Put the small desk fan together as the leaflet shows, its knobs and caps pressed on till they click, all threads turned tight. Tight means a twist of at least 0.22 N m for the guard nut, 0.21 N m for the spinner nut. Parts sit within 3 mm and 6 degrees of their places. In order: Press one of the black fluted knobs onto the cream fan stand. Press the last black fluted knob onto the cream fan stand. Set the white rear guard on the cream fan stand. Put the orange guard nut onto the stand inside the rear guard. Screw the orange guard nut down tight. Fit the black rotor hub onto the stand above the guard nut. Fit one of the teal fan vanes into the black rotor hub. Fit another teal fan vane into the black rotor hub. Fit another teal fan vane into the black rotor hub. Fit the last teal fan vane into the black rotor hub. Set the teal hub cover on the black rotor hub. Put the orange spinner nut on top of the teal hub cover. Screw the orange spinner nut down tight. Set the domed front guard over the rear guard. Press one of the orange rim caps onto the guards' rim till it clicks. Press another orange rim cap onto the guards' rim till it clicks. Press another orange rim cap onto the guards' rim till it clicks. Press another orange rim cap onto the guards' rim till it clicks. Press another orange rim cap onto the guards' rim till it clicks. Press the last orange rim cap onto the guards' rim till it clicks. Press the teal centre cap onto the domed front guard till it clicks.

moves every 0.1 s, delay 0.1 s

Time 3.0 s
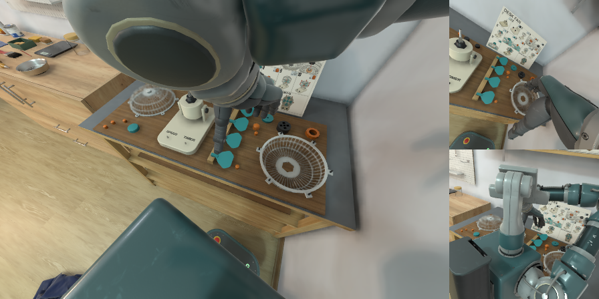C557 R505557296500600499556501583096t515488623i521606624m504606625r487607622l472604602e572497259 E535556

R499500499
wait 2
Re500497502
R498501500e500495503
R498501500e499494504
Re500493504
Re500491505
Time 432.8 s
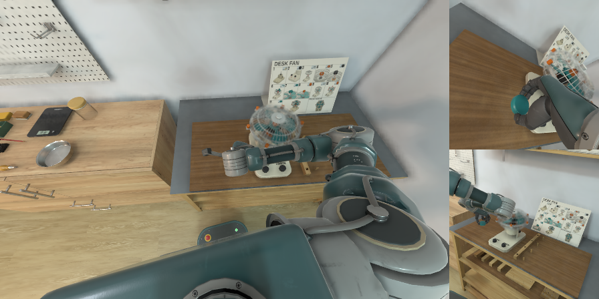C561 R514647323501600502532498595039t515518624i524573625m506573625r490541557l479540552e588590302 E486560

R525454519500507500500e523470496
R525454520500507500500r499501499l500501499e522471494
R527457521500508500500e521471492
R530461523500508499500
R535468527500510499500
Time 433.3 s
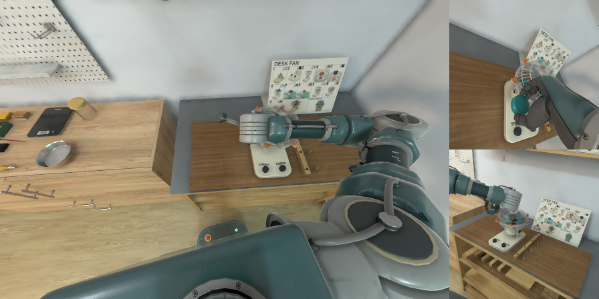C561 R529624335501600502544498590039t515518624i524573625m506573625r490542556l478542551e600574299 E486560

R539476530500511500500
R541481531501511500500
R540484530501511500500
R535487527501510500500
R529491522501508499500
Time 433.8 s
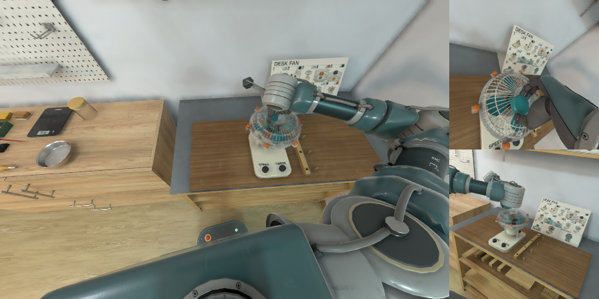C561 R550614352501600502561498579039t515518624i524573625m506573625r490542556l478542551e607567291 E486560

R519497514500505499500
R510502507500503500500
R504504502
R501504500
R499504499
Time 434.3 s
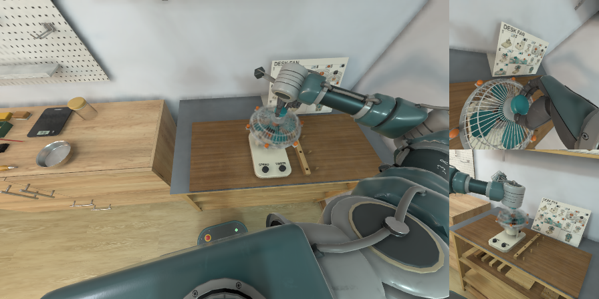C561 R556615357501600501565498576039t515518624i524573625m506573625r490542556l478542551e608566290 E486560

R498503499
R499502498
hold
hold
R499499499
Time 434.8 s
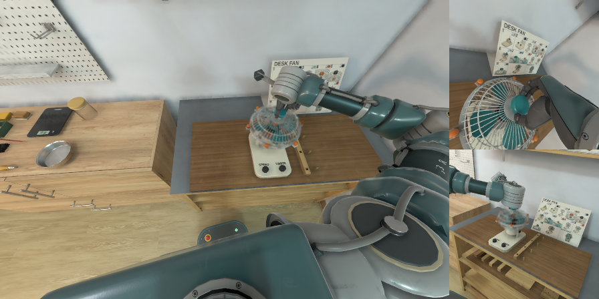C561 R556616357501600501565498576039t515518624i524573625m506573625r490542556l478542551e608567290 E486560

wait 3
R498500499499500498500
R498500499499500496500
R498501499498500496500
R497501498498500496500e496498506
R498501498498500496500
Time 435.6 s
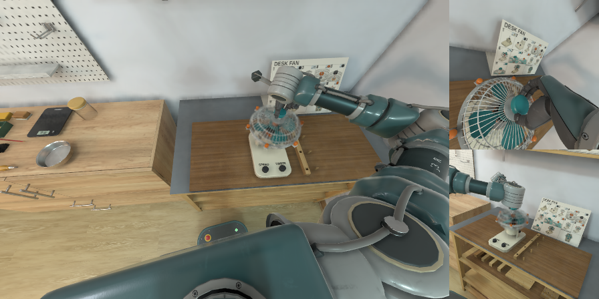C561 R555617356507600499565496576039t515518624i524573625m506573625r490542556l478542551e606567293 E486560

R498500499498500496500
R498502499498500497500
R499504499499500498500
R499503498499500498500
hold
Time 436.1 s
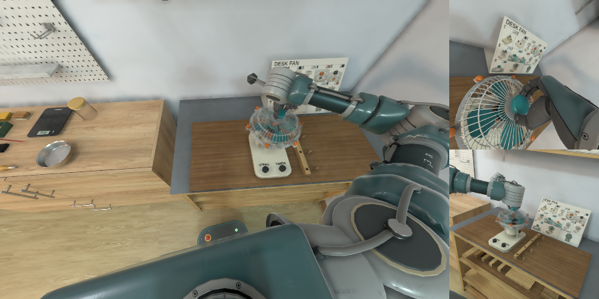C561 R555618356512599496565495576039t515518624i524573625m506573625r490542556l478542551e604568295 E486560

R499499498500500500500
R499499499
hold
hold
hold
R499503498
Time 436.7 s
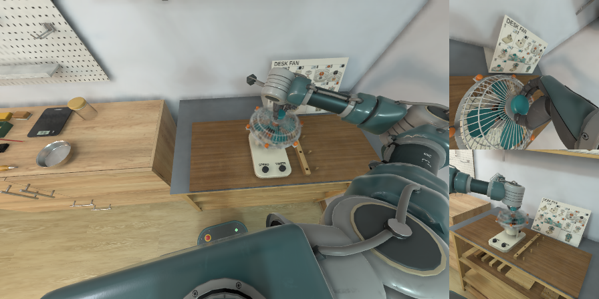C561 R555618356512599496565495576039t515518624i524573625m506573625r490542556l478542551e604568295 E486560

R499507498
R499506499
R499502499
hold
hold
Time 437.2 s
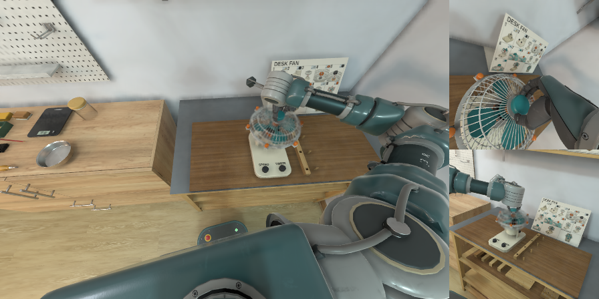C561 R555620357512599496565495576039t515518624i524573625m506572625r490542556l478542551e604569295 E486560

hold
R499502499t501510498i499495499m500494498
R499504499t500501500i500500501m500499500
Rt500499500i500501500m500501500
Rt500499500i500502500m500502500
Rt500499500i500502499m500502500
R499498498t500498500i500503500m500503500
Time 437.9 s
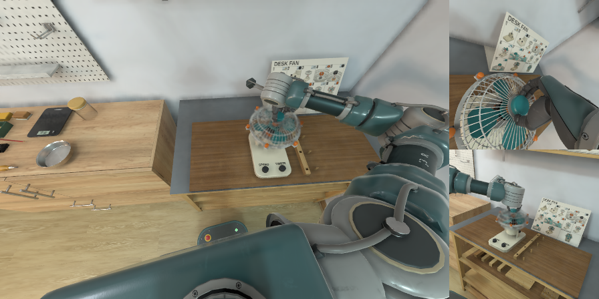C561 R555622357512599496565495576044t514516624i524575625m506575625r490542556l478542551e604569295 E486560

R499492498t501494500i500506500m500508500r500500503l500499503
R498487498t501495500i500506500m500507500r500499504
R495488494501500502500t500498500m500504500r501497505l501498506
R492492489502500505500r500499506
R489495485502500507500t500501500i499501500l500500503
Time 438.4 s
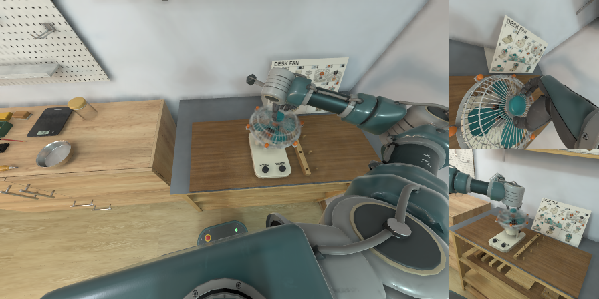C561 R554617355510599497565496576055t515511624i524581625m506582625r490540561l478540555e605568294 E486560

R488498484503500507500r500501503l500500502
R490503488502500505500r500500502l500500502
R494506493501500503500
R497507497r500500501
R499507498r500500501
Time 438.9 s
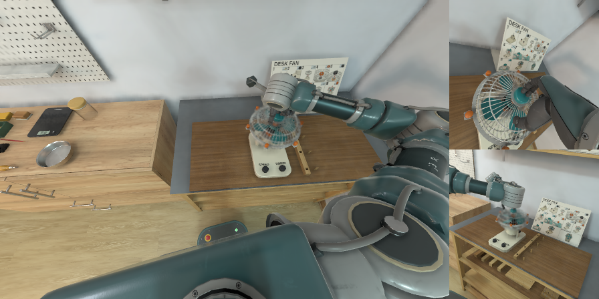C561 R550618350501600500565499576055t515512624i523582625m506582625r490540565l478540559e607568292 E486560

R499507498
R499507498499499501500
Ri501500501m500500501
hold
hold
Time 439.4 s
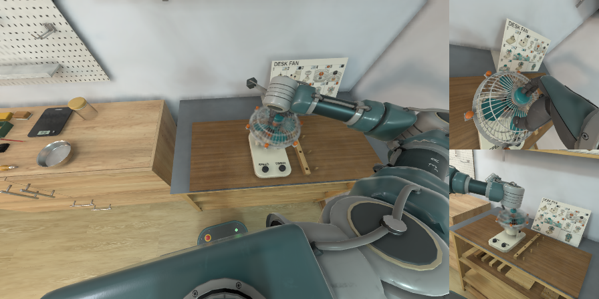C561 R550618351501600502565498576055t515512624i523582625m506582625r490540566l478540559e607568292 E486560

R499500499
R501495501m500501501
R506494507499500500500m500500501
R511495511501500499500
R511499511
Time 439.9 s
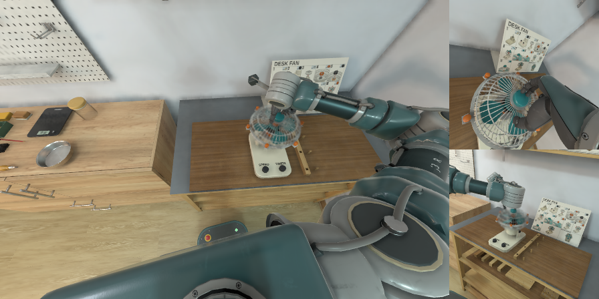C561 R553617354501600501565498576055t515512624i524582626m506582626r490540566l478540559e608567291 E486560

R509503509501500499500m500500499
R505507505
R501509501
R499508499
R499507498
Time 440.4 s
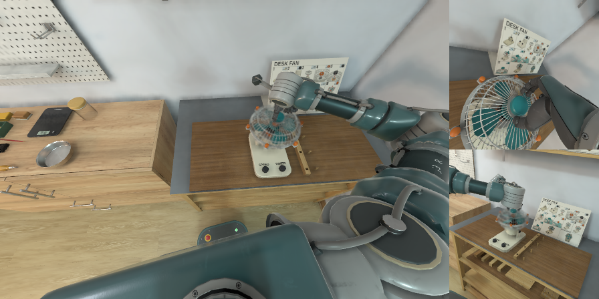C561 R555621356502600502565498576055t515512624i524582626m506582625r490540566l478540559e608568290 E486560

R499504498
hold
hold
Rt500505500i499495499m500495500
hold
Rt500505500i500495500m500495500
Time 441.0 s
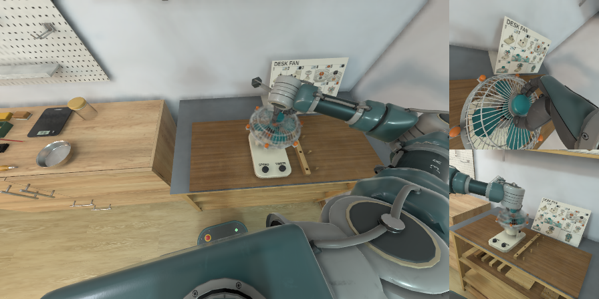C561 R555622356502600502565497576048t515515624i524578625m506579625r490540566l478540559e608568290 E486560

Rt500504500i500495500m500495500
Rt500504500m500495500
Rt500499500i500498500m500501500
Rt500508499i500497499m500497499r500500499
Rt501517497i499493499m500493498r500500497l501500498
Rt502523495i499489498m500489497
Rr500500497l501500497
R499498499t502522495i499487498m500488497r500500497
R499496499l500500498
